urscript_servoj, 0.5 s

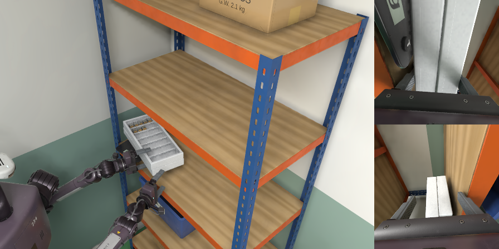R joints 77 -16 -95 60 9 -6 -10, 518 420 1011, 34 94 0, 0 0 -100, 94. L joints -28 15 48 133 -8 -29 -56, 424 565 1009, 84 55 0, 0 0 100, 82. Torso joints 617. Camera 781 -662 2170, -11 79 -60, 99 14 1
servoj([1.3458, -0.2816, -1.6638, 1.0484, 0.1584, -0.1048, -0.1746]) # right
rq_move(36) # right
servoj([-0.4846, 0.2647, 0.8371, 2.3251, -0.1426, -0.5114, -0.9694]) # left
rq_move(65) # left
set_torso([0.617])

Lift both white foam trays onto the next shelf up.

servoj([1.3459, -0.2813, -1.6638, 1.0495, 0.1585, -0.1055, -0.1749]) # right
servoj([-0.3939, 0.2419, 0.5904, 2.3675, 0.0644, -0.6003, -1.2024]) # left
rq_move(80) # left
